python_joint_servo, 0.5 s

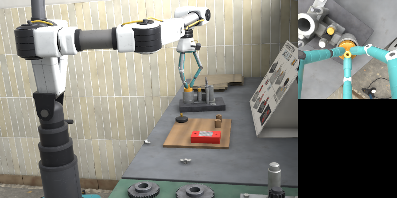R joints 94 4 -81 66 -96 99 58, 575 122 102, -1 -2 -100, -100 -7 1, 8, tips 0 -11 199, 10 6 199, -8 5 199. Torso joints 274. Base. Camera 555 -1408 468, -10 96 -26, 99 8 -7
arm.servo_j([1.636, 0.069, -1.410, 1.157, -1.675, 1.725, 1.005])
arm.gripper.move(0.008)
arm.move_thumb(0.000, -0.011, 0.199)
arm.move_index(0.010, 0.006, 0.199)
arm.move_middle(-0.008, 0.005, 0.199)
torso.move(0.274)
base.move(0.000, 0.000, 0.000)

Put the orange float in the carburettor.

arm.servo_j([1.622, 0.070, -1.418, 1.161, -1.684, 1.713, 1.007])
arm.gripper.move(0.000)
arm.move_thumb(0.000, -0.003, 0.196)
arm.move_index(-0.005, -0.002, 0.193)
arm.move_middle(0.004, 0.000, 0.194)
